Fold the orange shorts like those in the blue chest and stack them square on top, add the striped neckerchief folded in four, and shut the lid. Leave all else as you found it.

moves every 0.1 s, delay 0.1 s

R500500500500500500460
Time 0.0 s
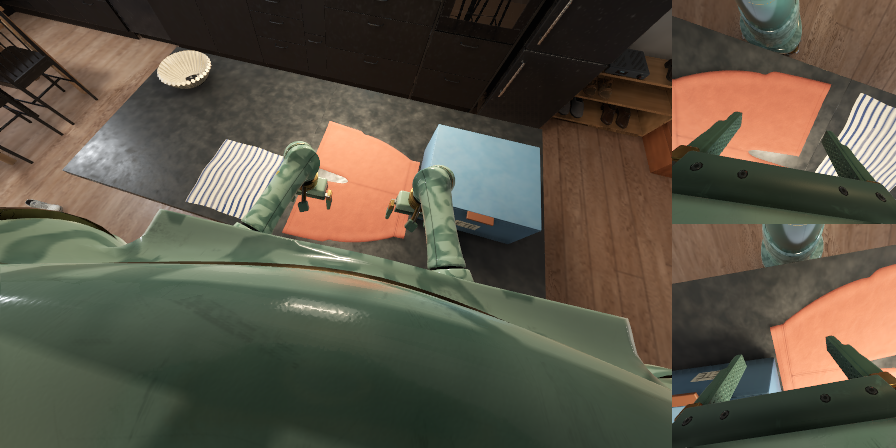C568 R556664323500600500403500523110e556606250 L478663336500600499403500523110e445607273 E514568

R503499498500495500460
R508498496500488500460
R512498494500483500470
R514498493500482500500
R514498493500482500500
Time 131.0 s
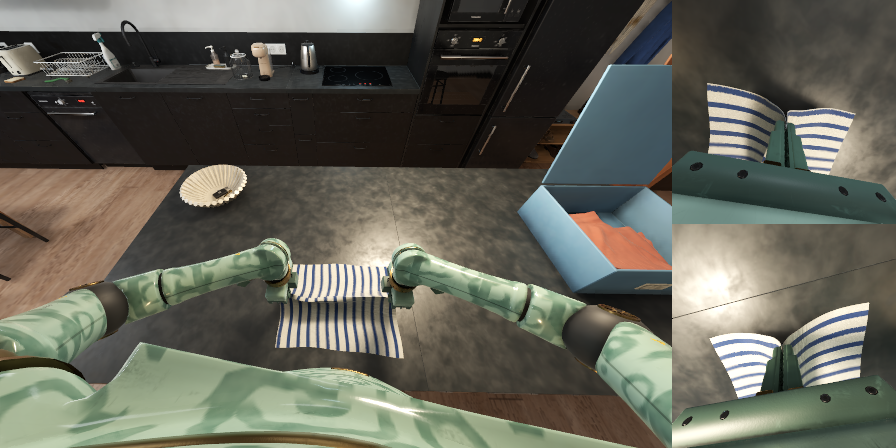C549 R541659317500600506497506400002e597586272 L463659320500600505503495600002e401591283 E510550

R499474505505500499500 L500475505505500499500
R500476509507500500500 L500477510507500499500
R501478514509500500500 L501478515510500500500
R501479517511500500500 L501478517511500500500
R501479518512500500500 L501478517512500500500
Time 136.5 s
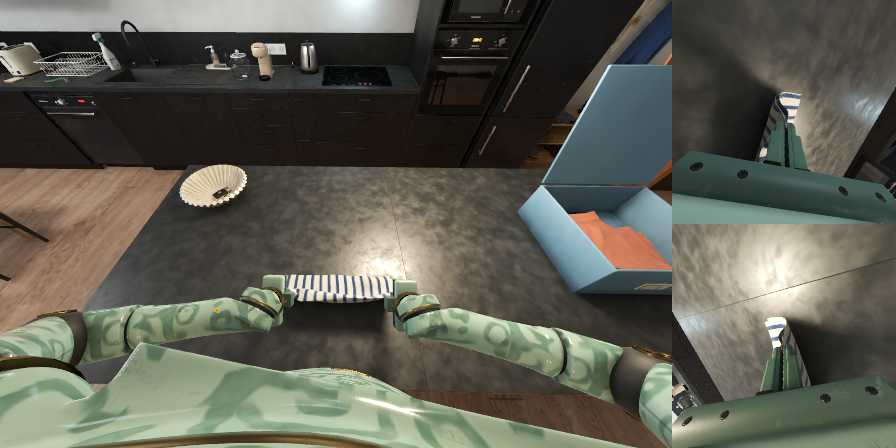C549 R541652315501584554498554416002e606590259 L463653317501585553502447585002e394592271 E510550

R500510487501500500500 L499511487501500500500
R500511486 L499512486501500500500
R500512485502500500500 L500511485502500500500
R500512485 L500512485
R499512485 L500512486
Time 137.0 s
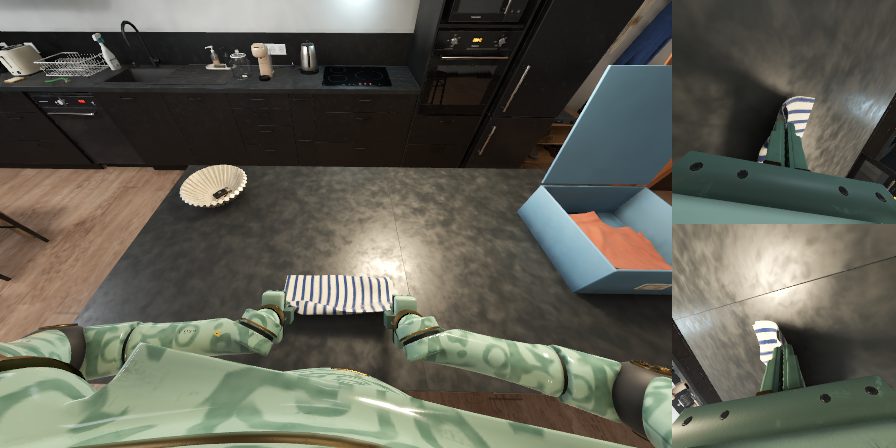C549 R541659308501583555498555417002e606592255 L463659310501583555502445583002e394594266 E510550

R499512486501500500500 L499512485501501500500
R499512486 L499512485
R499512485501500500500 L499512486502500500500
R499512485502500500500 L500512486
R500510486 L500511485
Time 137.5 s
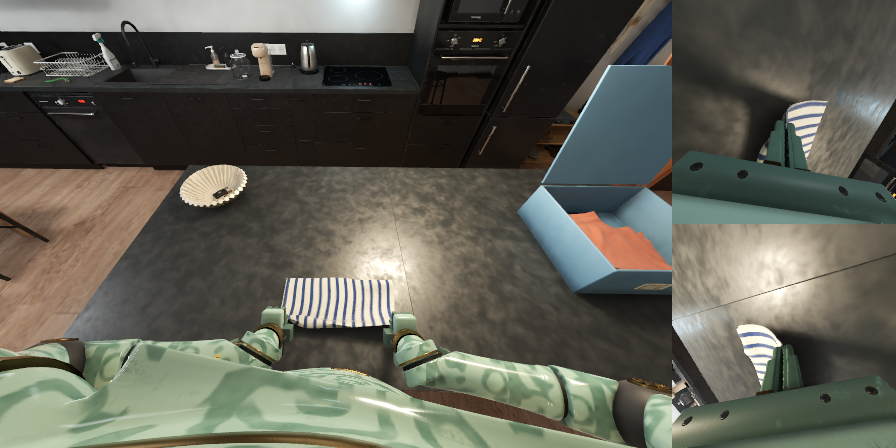C549 R541666300501582557498557418002e605596249 L463667302502582557503443582002e395597261 E510550

R500509486 L499509486
R499509485e499503496 L499508486
R499508486 L500508486
R500504492 L500505491
hold
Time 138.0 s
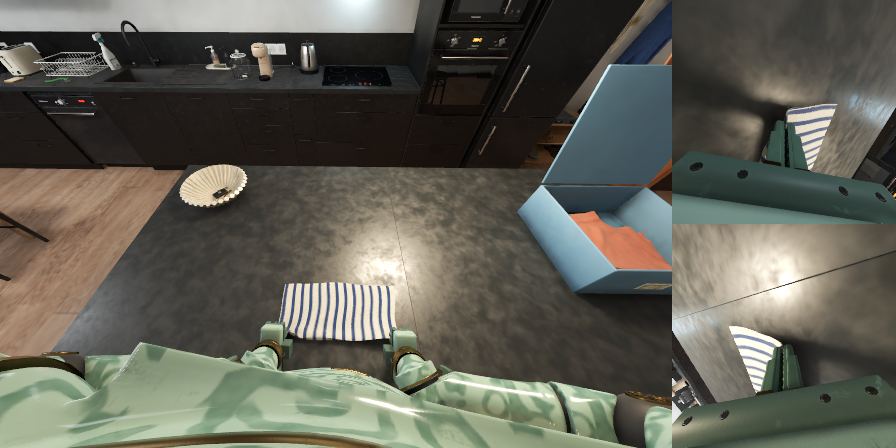C549 R540670293501582558498558418002e605597246 L462671296502582557503443582002e395598258 E510550

R500500500
hold
hold
hold
R500500500500500500526 L500500500500500500526
hold
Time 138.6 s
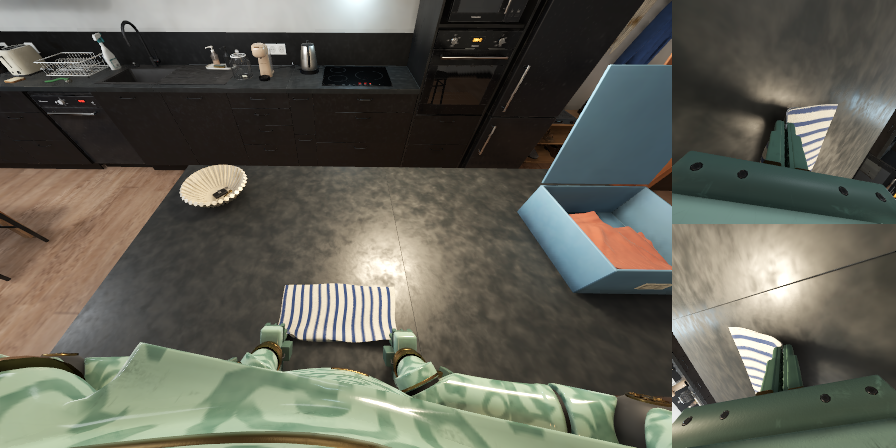C549 R540670293501582558498558418002e605597246 L462671295502582557503443582002e395598257 E510550

hold
hold
R500499498 L500499499
R500499497 L500499497
R500497493499500500500 L500497493
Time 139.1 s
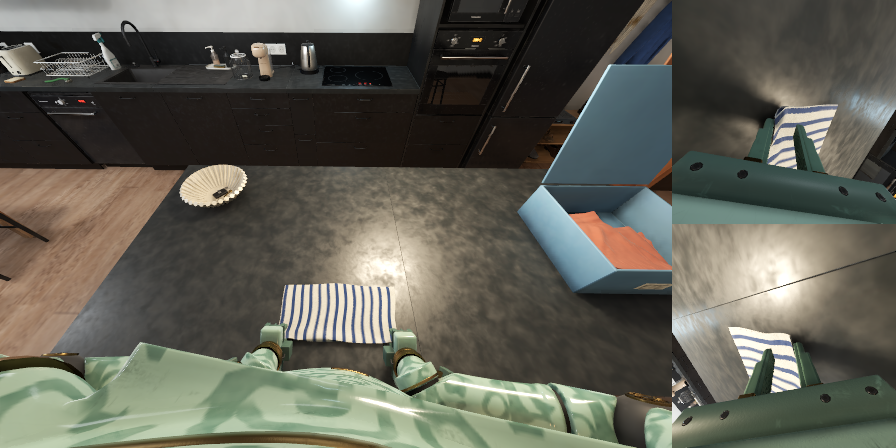C549 R540670293501582558498558418028e605597245 L462671295502582557503443582028e395598257 E510550

R499495488498500500500 L500495488498500500500
R499493485497500500500 L499493485497500500500
R500493485496500500500 L499493484496500500500
R500489489494500500500 L499489488494500500500
R500483495491500500500 L500483495491500500500
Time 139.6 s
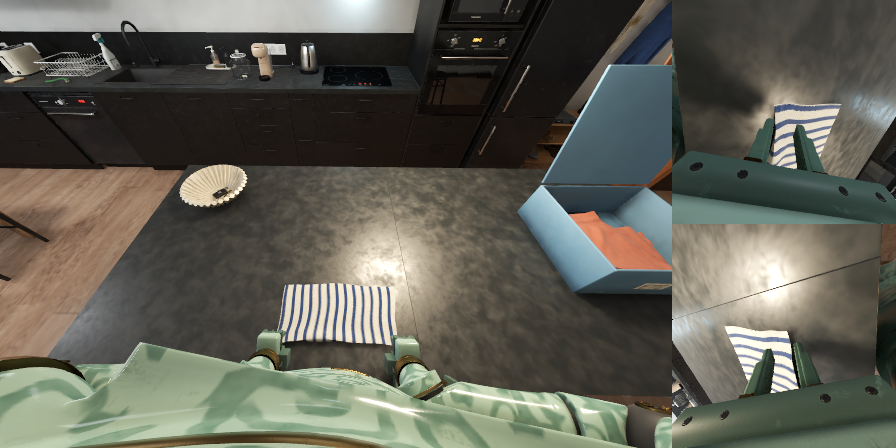C549 R540667287501584554498554416028e606597243 L462668290502584554503446584028e394597255 E510550

R500478500489500500500 L500479500489500501500e495494510
R500477502488501500500 L500478502488500501500
R500479506488501500500 L500478506488500501500
R501481512488500500500 L500480512488500501500
R501482518488500500500e499489526 L501482517488500501500
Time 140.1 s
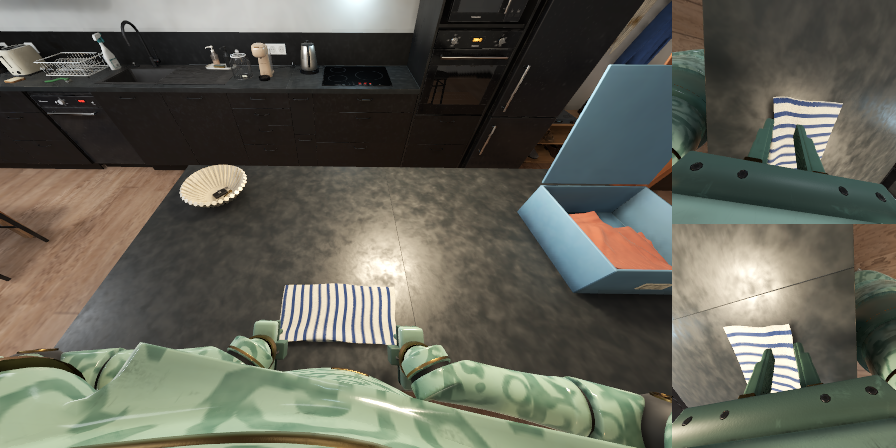C549 R540657287501593537497537407028e608594247 L462658289501593537503463593028e391594259 E510550

R501482520487500501500e498488528 L501482519487500500500
R500482520487500501500 L501482520487499500500
R500482519487500500500 L501482519487500501500
R501486514490500500500 L501486514490500501500
R500493507 L500493507495500500500
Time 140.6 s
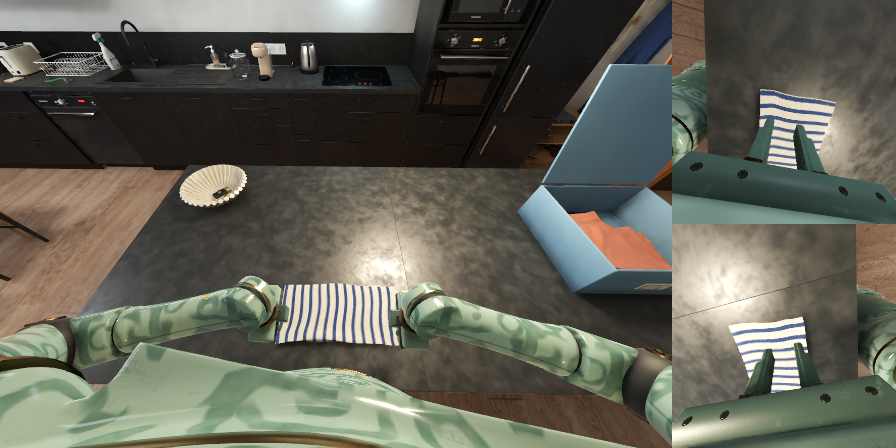C549 R541647296501599515497515401028e607588260 L462648299500599515503485599028e393592270 E510550

R500498500498500500500
hold
hold
hold
R494502496499507501532 L507501508498507500532
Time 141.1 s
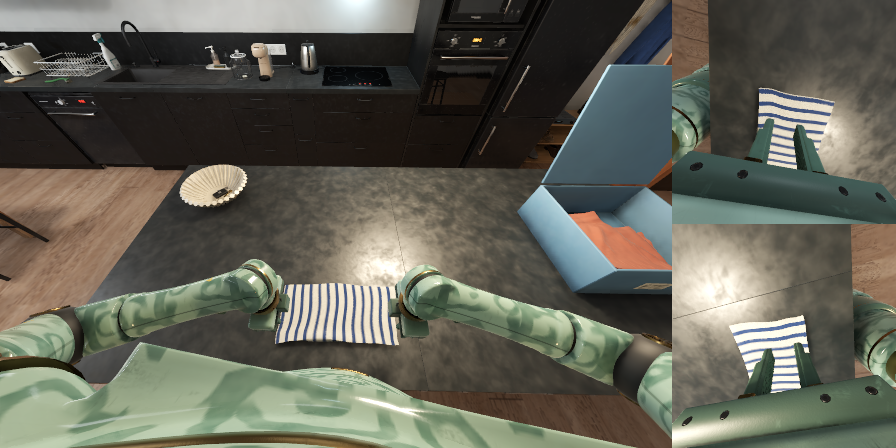C549 R541646298501599510497510401028e606587263 L462646301501599511503489599028e394591273 E510550

R488503491499515502500 L513503516497514500500
R485504489499518502500 L516504519497518500500
R484504489498518502500 L515504520498518500500
R484504488498517502500 L515503520498518500500
R485503488498517502500 L515503519498518500500
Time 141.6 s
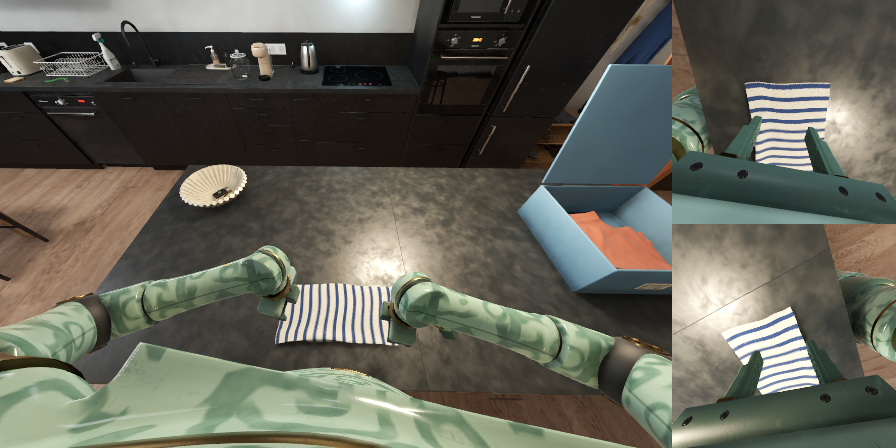C549 R535647294500600508474508404060e602591262 L468648308502600506526493596060e400593279 E510550

R485503488498517502500 L516503519497517499500
R485503489499518502500 L515503519497517499500
R485504489499518502500 L515503520498518500500
R484504488498517502500 L515503520498518500500
R484504488498517502500 L515503520498517500500
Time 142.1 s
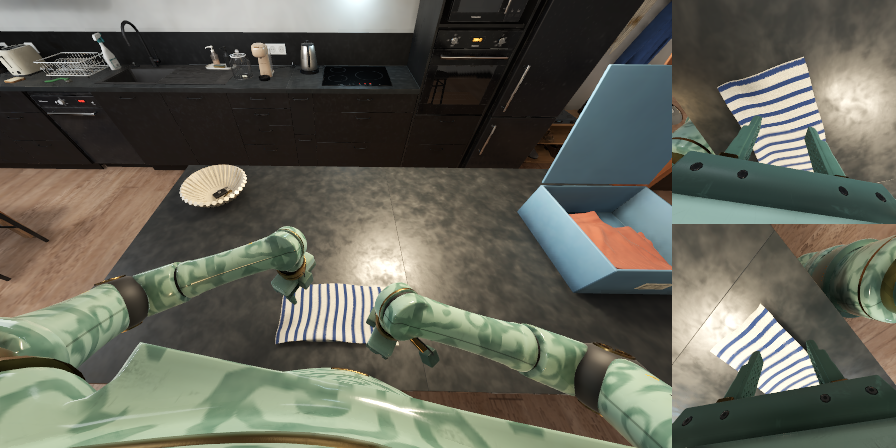C549 R527649288498600506445504417060e596595261 L476650318504600500555498583060e409593287 E510550

R485504490499517502500 L515504518498517500500
R484506498500518502500 L516506512498518499500
R483508505500518502500 L517508506499518499500
R483510509501518501500 L517510503499518499500
R483510509502518501500 L517510503499518499500
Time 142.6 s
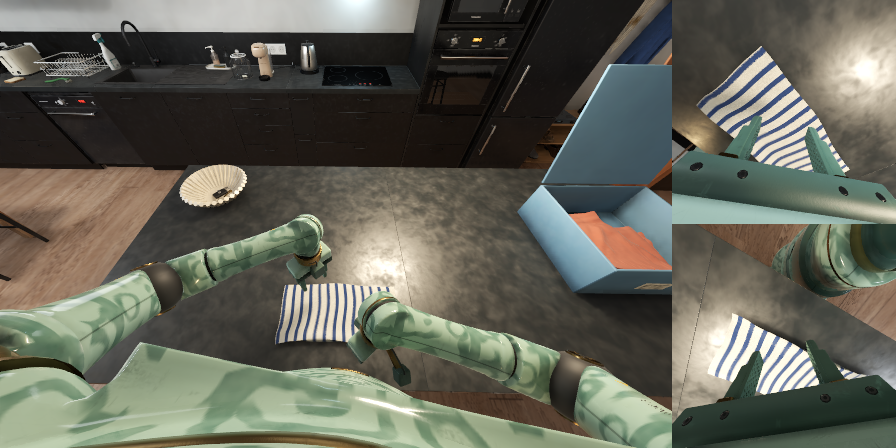C549 R518652286497600505421500439060e589600259 L484653326504600495579500561060e420593294 E510550

R483510509502518500500 L517510503499518499500
R483510509502518500500 L517510502499518500500
R483510509502518501500 L517510503499518500500
R483510509502518501500 L517510503499518499500
R482510509501518501500 L517510503499518499500
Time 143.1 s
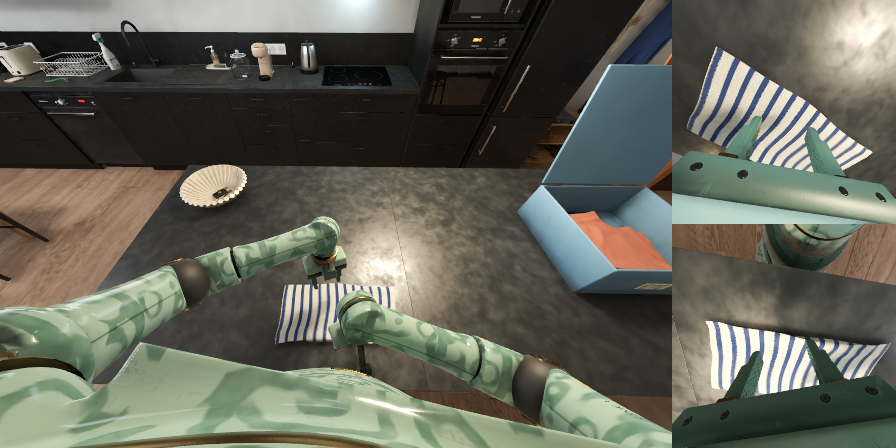C549 R510658291498600508405501468060e578604259 L494659328502600491595501532060e431594296 E510550

R483511509501518501500 L517510502500518499500
R485515509502518501500 L515515498500519499500
R488518508501517500500 L511519494500518500500
R493513505501511500500 L506513494500511500500
L503504497
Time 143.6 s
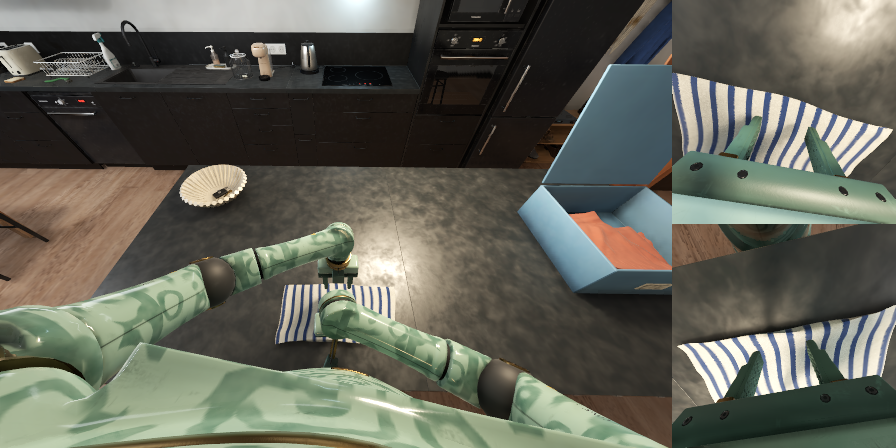C549 R501667296501599510400501503060e565607257 L502667327499599489600500497060e443595296 E510550

hold
R501499499500500500500
hold
hold
R501511501500499500500 L499511501
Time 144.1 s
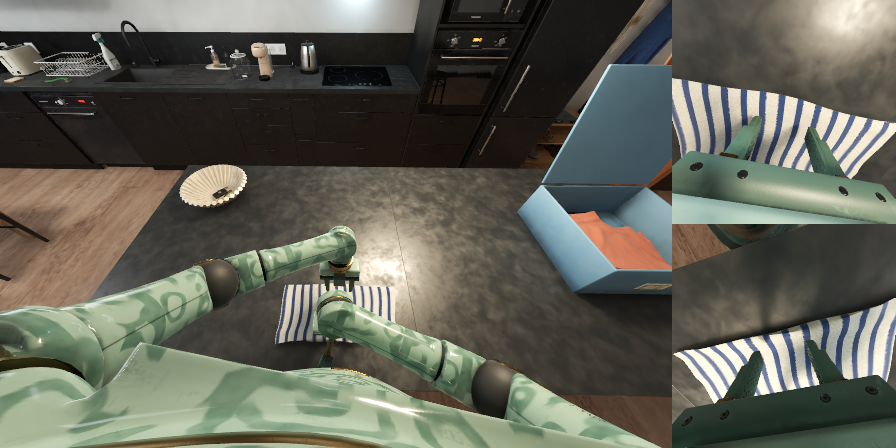C549 R501667296501599511400500505060e565607257 L502668327500599489600500496060e443595296 E510550

R501521502 L500521502
R501522502 L500522501500499500500
R500516501 L501515500
R500508500 L500508500501500500500
hold
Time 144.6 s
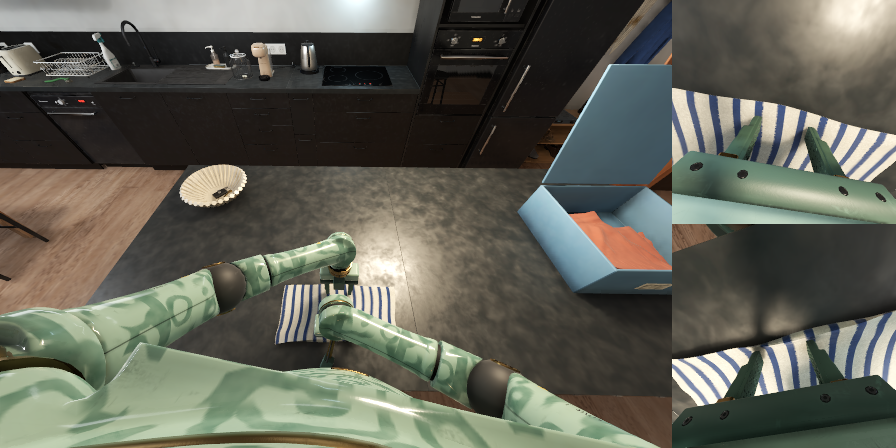C549 R501675297501599511400500504060e564607257 L502676327500599489600500497060e447596295 E510550

hold
hold
R501503499500499500490 L499503499500500500490
R501503499500499500490 L499503499500500500490
R501503499499500500490 L499503499500500501490
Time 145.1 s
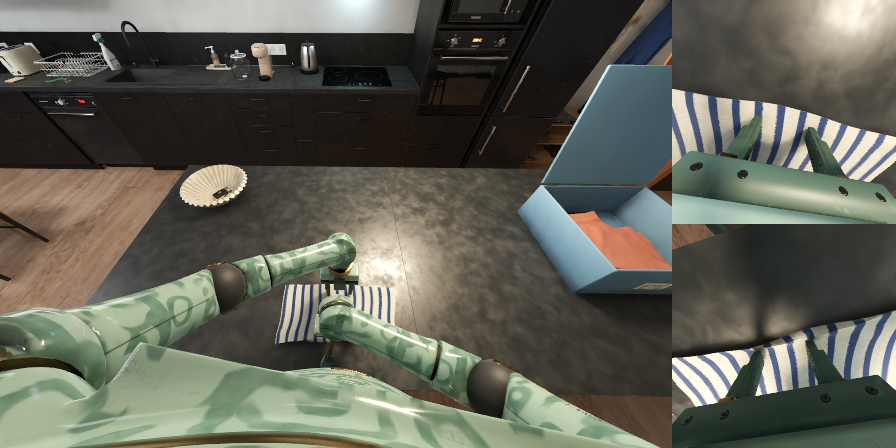C549 R501675297500599511400500504050e564607258 L502676328500600490600499496059e447596295 E510550

R501503499499500500490 L499503500499500501490
R500503499500500500490 L499503500499500500490
R500502499500500499490 L499503500500500500490
R500502499499500500490 L498503500500500501490
R500503499499500500490 L499503499500500501490
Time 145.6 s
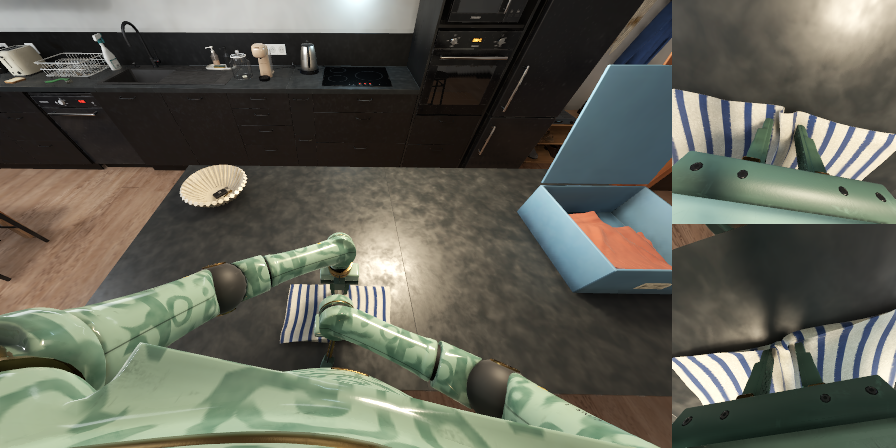C549 R501675297501599511400500504030e564607258 L502676328500599490600500496030e447596295 E510550

R501502499500500500490 L499503500500500500490
R501502499500500500490 L499503499500500500490
R501502499500500500494 L498503499499500500490
R501502499500500500494 L499503499499500501494
R501503499500500500495 L499503500500500501494
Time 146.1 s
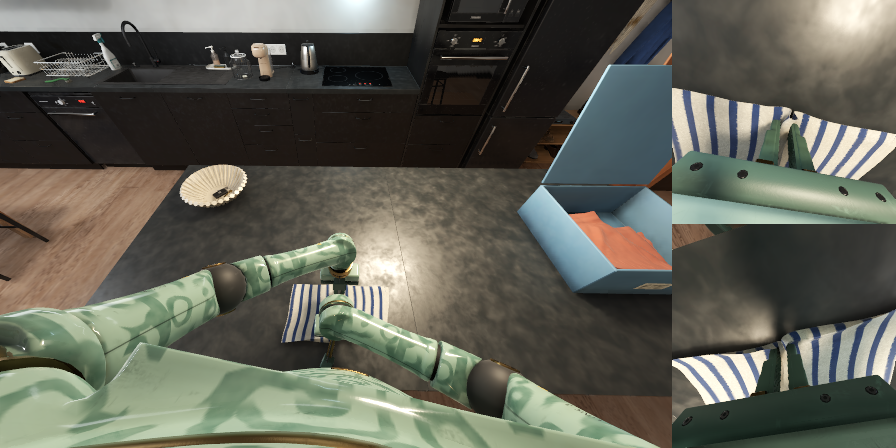C549 R501675297500599511400500504010e564607257 L503676328500599490600499496012e447596295 E510550

R501503499499500499495 L498503500500500500495
R501503499499500499495 L498503500500500500495
L498504500500500500495
hold
hold
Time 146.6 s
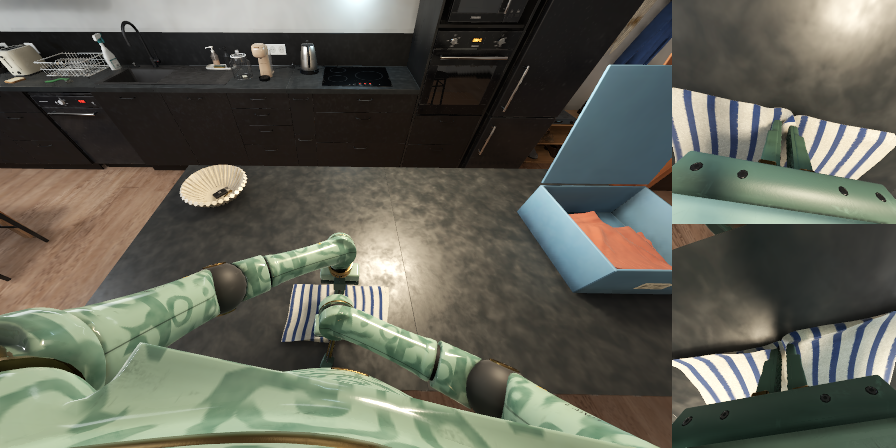C549 R501675297500599511400500504009e564607258 L503676328500599490600499496009e447596295 E510550

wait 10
R500486499 L498487500
R500469499e506498502 L498470499
R499459499 L499459501
R500458500 L500457502
R500458501 L500457503
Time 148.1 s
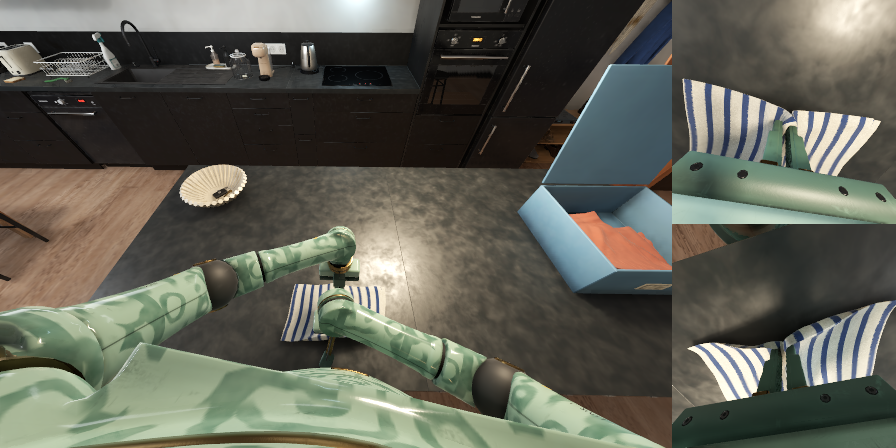C549 R501665297500599511400500504008e565607258 L502666327500599490600499496006e442594296 E510550

R500458501 L499457504
R500457502e495497507 L499457504
R500457502 L499457504499499501500
R499458502e495493514 L499457503
R500460502499499499500e501485526 L499459504500499500500
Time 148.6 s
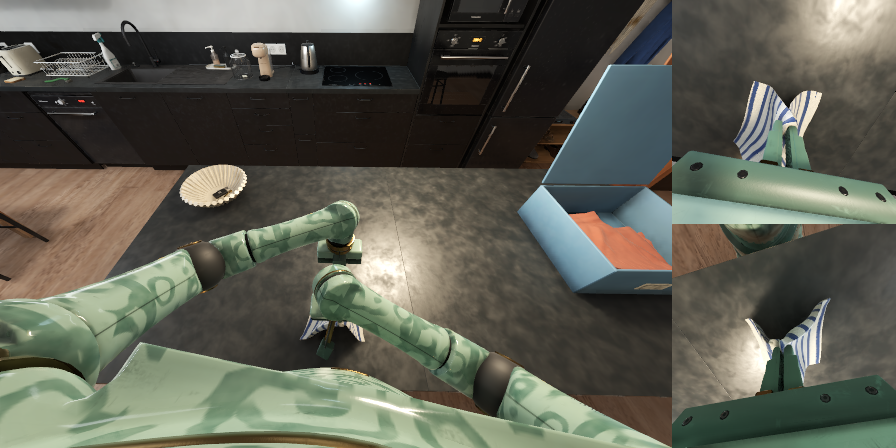C549 R501643298500599511400500504003e564606260 L502644329500599490600499497006e437588303 E510550

R505468507499494496500e508477536 L498467509500495497500
R510478513500489493500e511472538 L497476514500489494500
R512484516500486492500e512470536 L497482516500486492500
R512484517500486492500e510469533 L497483516501486492500
R512483516500486492500e508469529 L497483515502486492500
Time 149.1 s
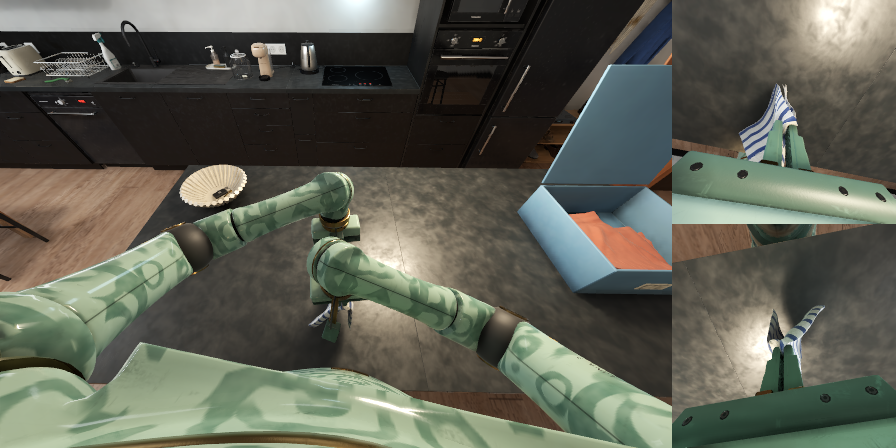C549 R504628303507599512401508490003e567594276 L501629333509599490599492510003e432582307 E510550

R513483517501486492500e507469526 L497482515502486492500
R513484518502486492500e507470522 L497483514502486492500
R512484519502486492500e506471519 L497484514502486492500
R513484522503486492500e506471518 L499484516503485492500
R514484525503486492500e508471516 L501484519504485492500
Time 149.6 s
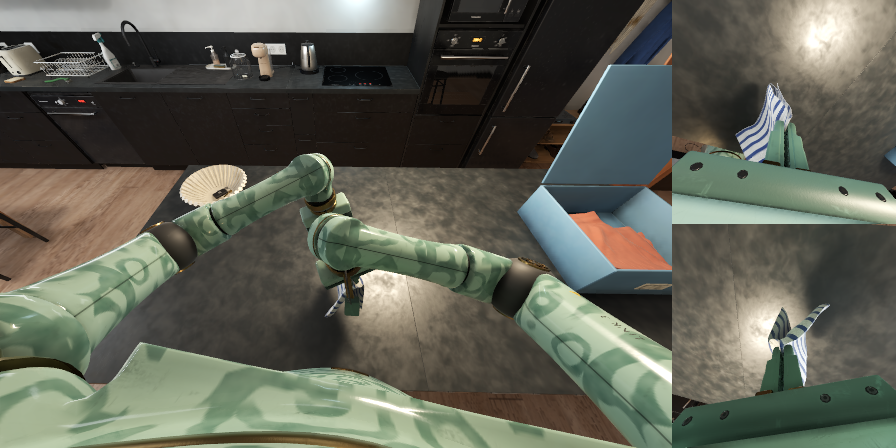C549 R511619313517597518409523466003e571578289 L500620341525597498591477534003e425581307 E510550

R515484527504486492500e508475512 L502484520504486492500
R515484528504486493500e507483507 L502484520505486492500e498503497
R515485528504486493500e508485505 L502485519505486493500
R515484528505486493500e509486504 L502484519505486493500
R514484528506486493500e509493501 L502483519506486493500
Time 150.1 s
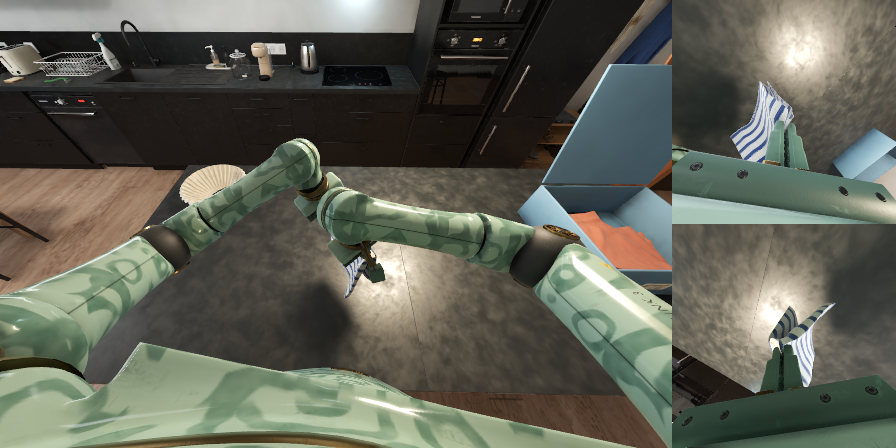C549 R518611327524592530424537446003e575567295 L500612352536592513575462554003e423581306 E510550

R514484529506486494500 L503484519506486493500
R513484529506485494500 L503484519506486494500
R513484529507485494500 L503485518507485494500
R513485528507486495500 L503485516507485495500
R511486526506486496500 L503486514506486496500
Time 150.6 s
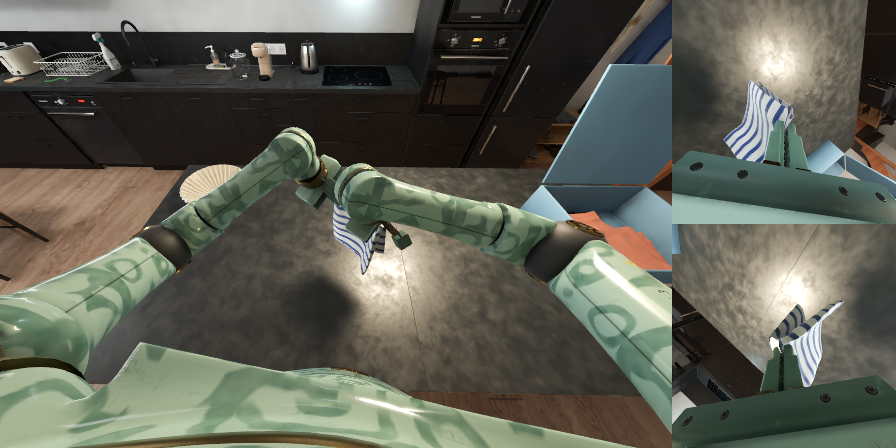C549 R525602342525585546446551434003e580565295 L501603362541585533554448566003e423582305 E510550

R510486525506486496500e511503495 L503486513506487496500
R510486526507486496500e511503495 L503486513506487496500
R510487526507486497500e513499495 L503486513506486497500
R510487526506486497500 L504486513506486498500
R510486526506486498500 L505486512507486498500
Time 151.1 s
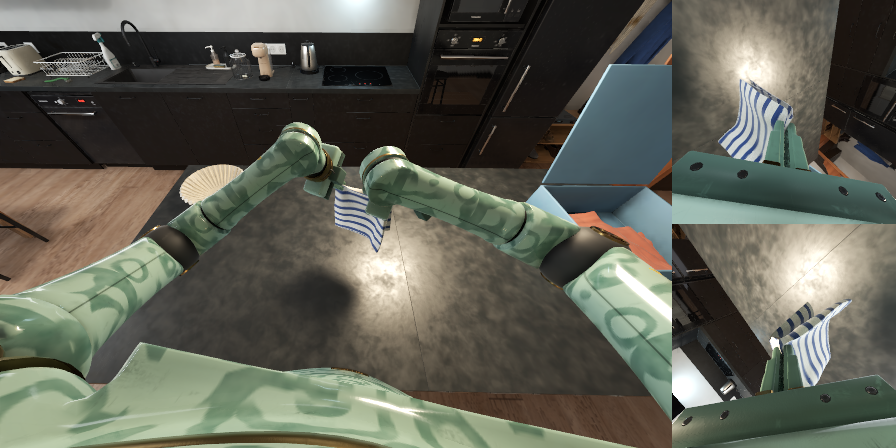C549 R531596356517578560467562429003e586565293 L503596370536578551533438571003e427582306 E510550

R509486526507486498500 L505486512507487498500
R509485526507486498500 L504485512507487498500
R507486524506487499500 L504487512506487498500
R504492515504492500500 L503492507504492499500
R502497505502497500500 L501496502502497500500
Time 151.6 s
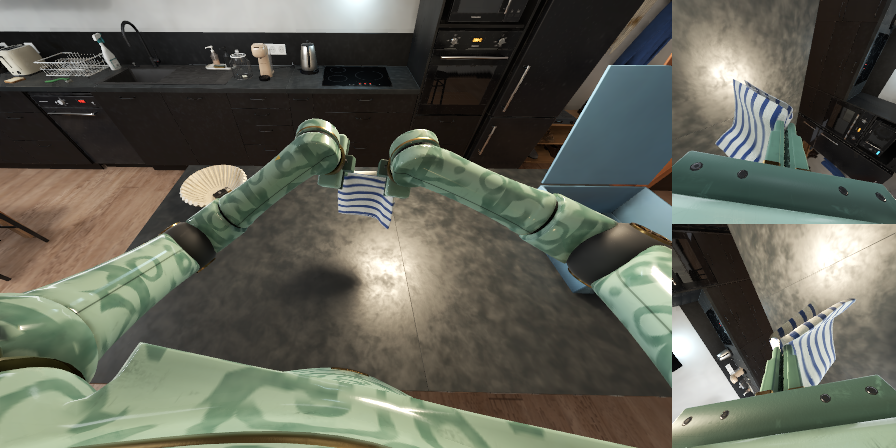C549 R535589370504570571487571431003e593561291 L505590376524570567513429569003e435582308 E510550

hold
R499499499
hold
hold
B500498500
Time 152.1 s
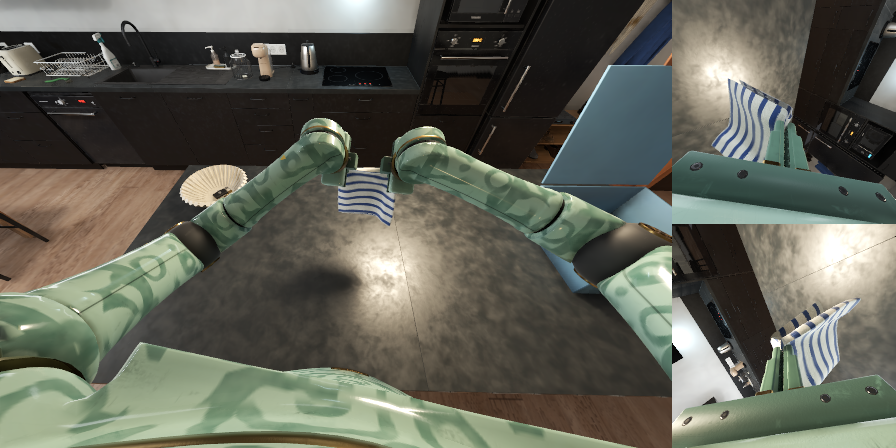C549 R536588372502569572489572431003e594561291 L505589377522569569512428568003e436581308 E510550

B500495500
B501491501
B501488501
B501484501
B501480502
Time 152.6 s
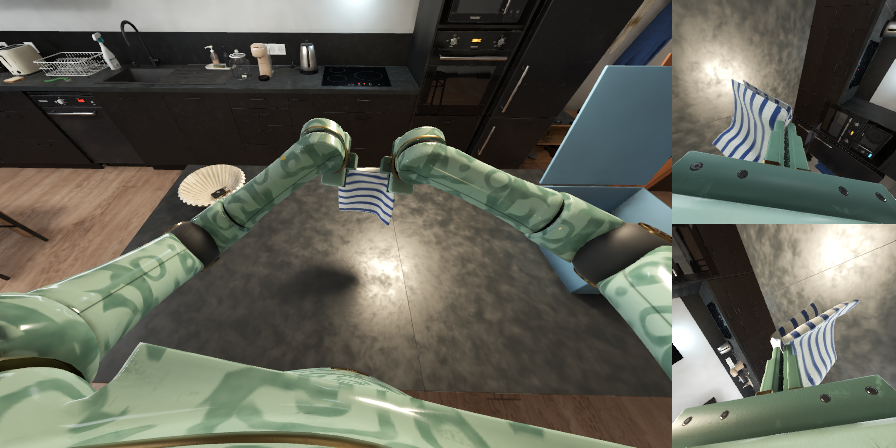C549 R536588372502569572489572431003e594561291 L505589377522569569512428568003e436581308 E510550

B502477502
B502474502
B502471502
B502468503
B503464503
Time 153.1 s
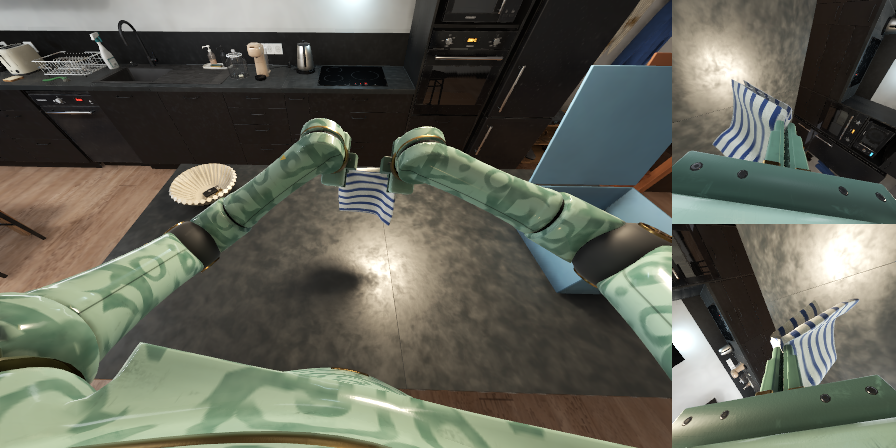C549 R536588372502569572488572431003e594561291 L505589377522569569512428568003e436581308 E510550

B503461503
B503459504
B503456504
B503453504
B504451504
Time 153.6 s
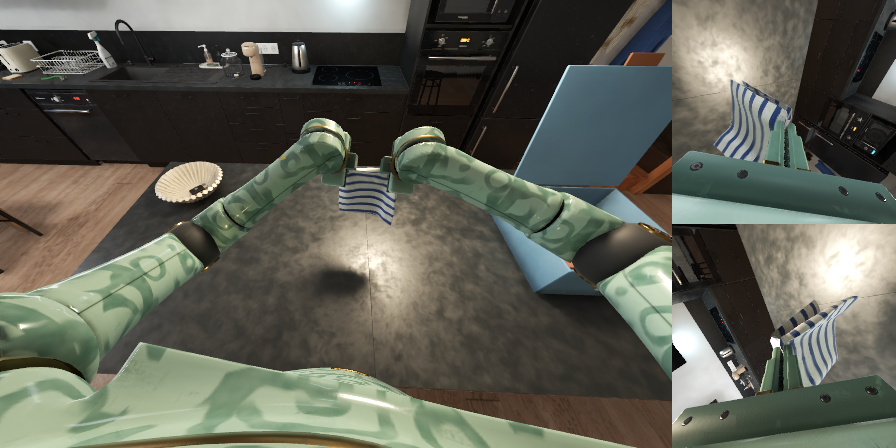C549 R536588372502569572488572431003e594561291 L505589377522569569512428568003e436581308 E510550

B504449504
B504446504
B504444505
B504443505
B504442505
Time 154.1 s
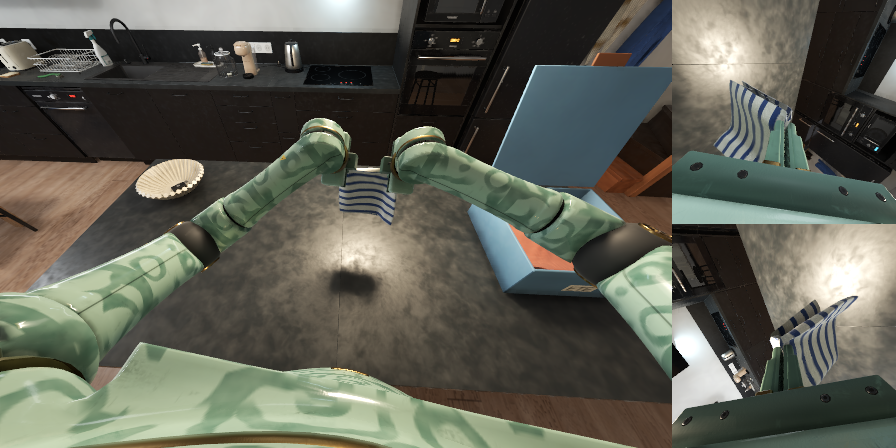C549 R536588372502569572488572431003e594561291 L505589377522569569512428568003e436581308 E510550

B504440505
B505438505
B505437505
B505437505
B505436505
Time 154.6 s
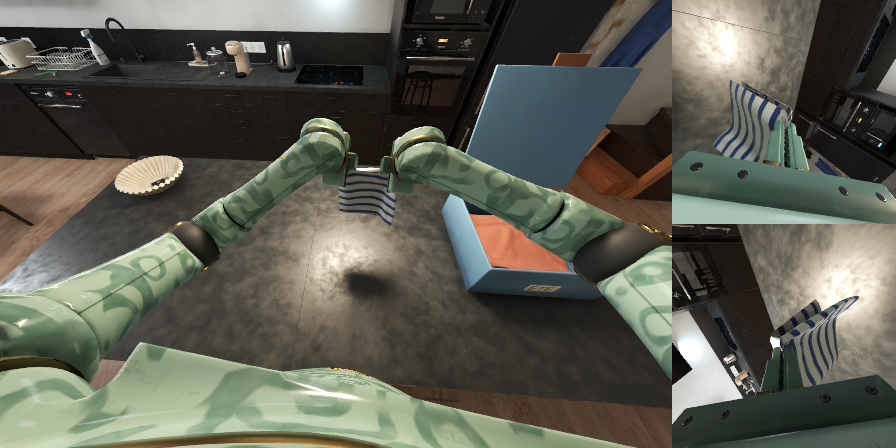C549 R536588372502569572488572431003e594561291 L505589377522569569512428568003e436581308 E510550

B505436506
B505435506
B505435505
B504435505
B504435505
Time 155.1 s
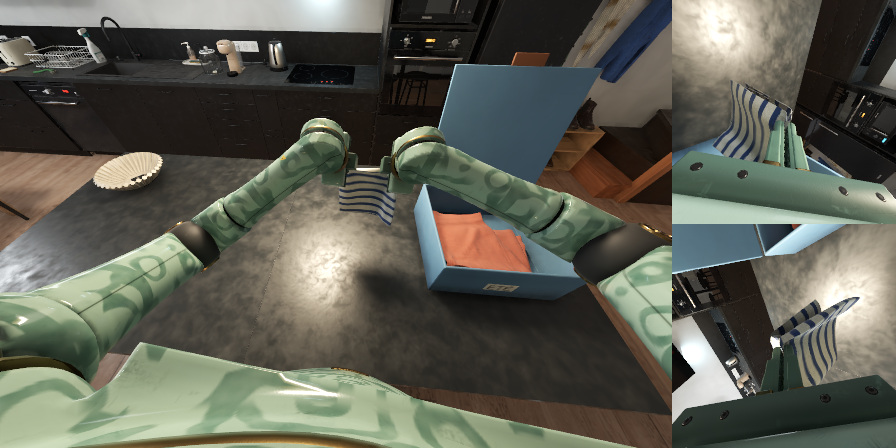C549 R536588372502569572488572431003e594561291 L505589377522569569512428568003e436581308 E510550

B505436506
B505438505
B505438505
B504439505
B504440505
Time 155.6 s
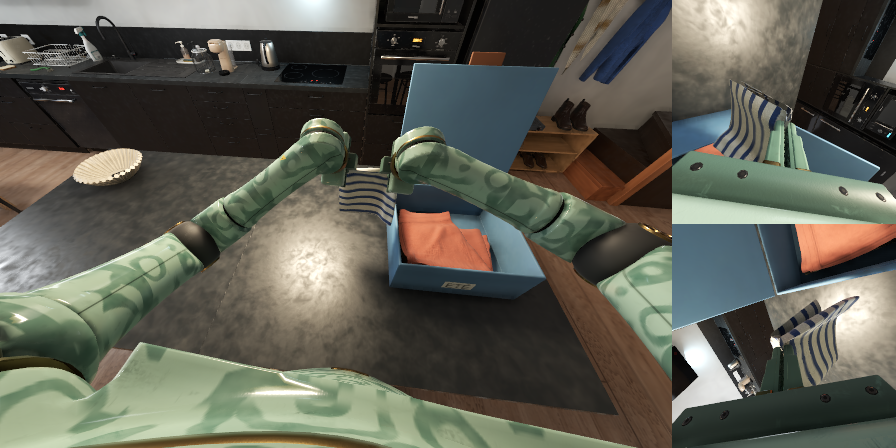C549 R536588372502569572488572431003e594561291 L505589377522569569512428568003e436581308 E510550

B504441505
B505443505
B504446505
B504447504
B504449504
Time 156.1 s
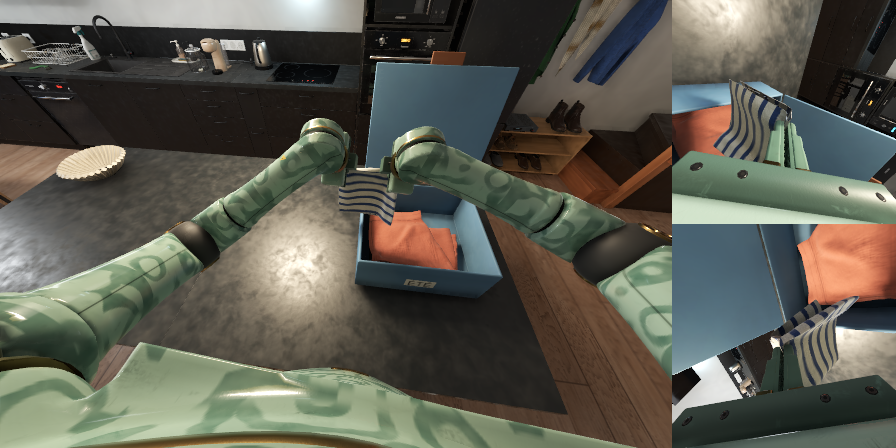C549 R536588372502569572488572431003e593561291 L505589377522569569512428568003e436581308 E510550

B504451504
B503454504
B503457504
B503460503
B503462503
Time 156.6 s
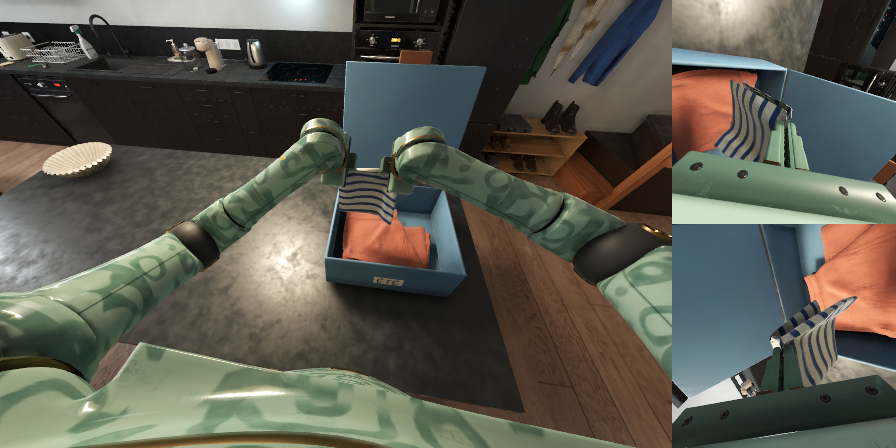C549 R536588372502569572488572431003e593561291 L505589377522569569512428568003e435581308 E510550

B502465503
B502468503
B502471502
B502475502
B502478502
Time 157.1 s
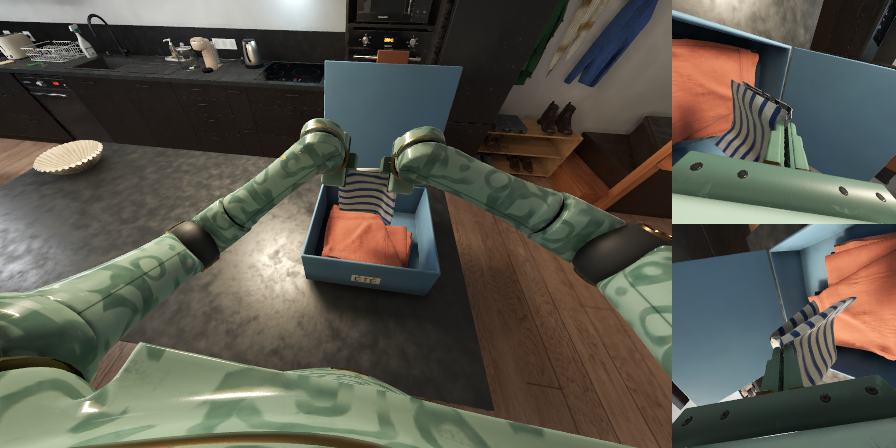C549 R536588372502569572488572431003e593561291 L505589377522569569512428568003e436581308 E510550

B501481502
B501485501
B501489501
B501492501
B500495500
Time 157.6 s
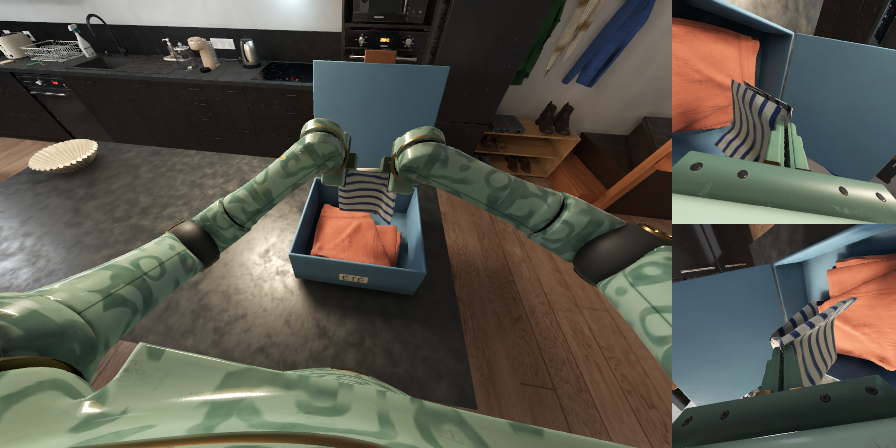C549 R536588372502569572488572431003e593561291 L505589377522569569512428568003e435581308 E510550

hold
hold
R499499499
hold
hold
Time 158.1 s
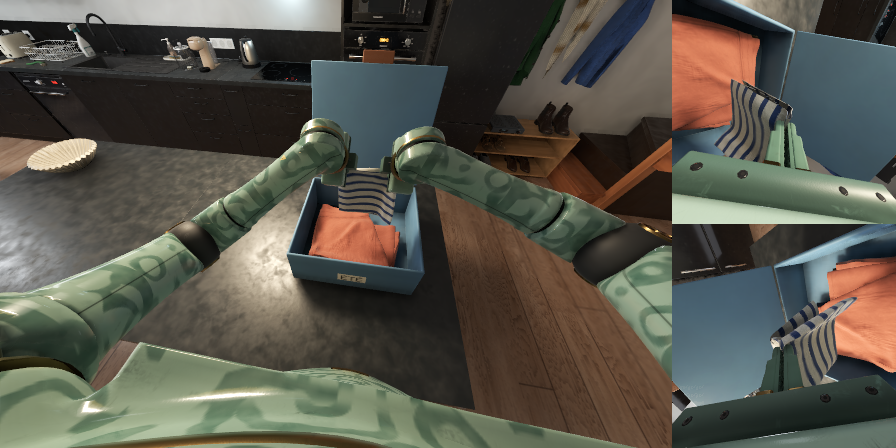C549 R536588372502569572488572431003e594561291 L505589377522569569512428568003e436581308 E510550

hold
hold
hold
hold
hold
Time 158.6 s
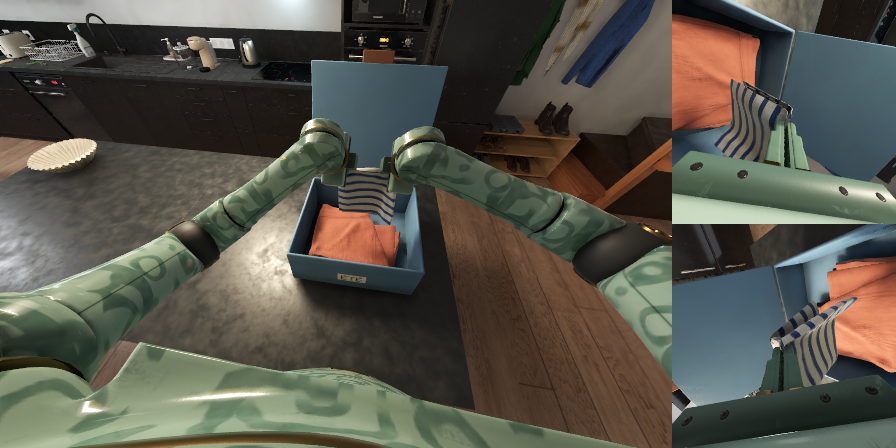C549 R536588372502569572488572431003e594561291 L505589377522569569512428568003e436581308 E510550

hold
hold
hold
hold
hold
hold
